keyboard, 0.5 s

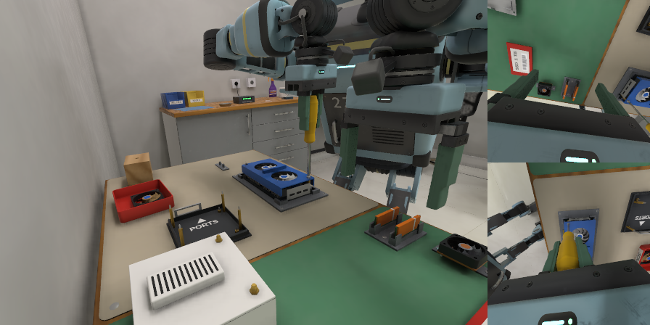R 141 98 538, -1 100 2, -80 0 -60, 27. L 181 136 297, 0 100 0, -46 0 89, 110. Base. Camera 274, -2 32 95, 100 6 0

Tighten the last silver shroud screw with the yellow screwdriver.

R> e62 x27
